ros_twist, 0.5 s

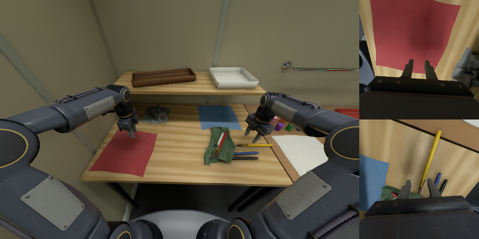R 459 -375 59, 0 0 -100, -94 -35 0, 44. L 459 233 91, 0 0 -100, 100 0 0, 30. Base. Head 0 42. Camera 56 0 549, 74 0 -67, 0 -100 0

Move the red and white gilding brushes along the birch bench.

right_twist: {linear: {x: 0.039, y: 0.153, z: 0.002}, angular: {x: -0.01, y: 0.00, z: 0.71}}
right_gripper: {position: 0.044}
left_twist: {linear: {x: 0.000, y: 0.000, z: 0.000}, angular: {x: 0.00, y: 0.00, z: 0.00}}
left_gripper: {position: 0.030}
cmd_vel: {linear: {x: 0.000, y: 0.000}, angular: {z: 0.000}}
head: {pan: 0.00, tilt: 0.00}
